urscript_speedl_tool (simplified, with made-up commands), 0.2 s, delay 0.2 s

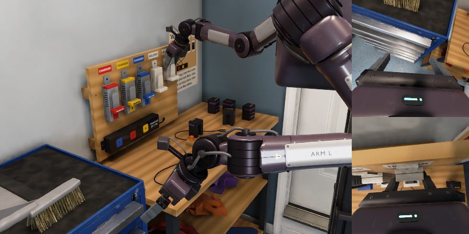R -39 396 1645, -41 86 29, 57 0 82, 58. L -59 501 701, -60 76 23, 34 -1 94, 110. Base. Camera 719, -1 37 93, 100 3 0

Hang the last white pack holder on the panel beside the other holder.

right: speedl(in_tool([-0.021, 0.003, 0.035, 0.00, 0.00, 0.00]), a=5)
right: rq_move(145)
left: speedl(in_tool([0.000, 0.000, 0.000, 0.00, 0.00, 0.00]), a=5)
left: rq_move(0)
set_base([0.000, 0.000, 0.00])
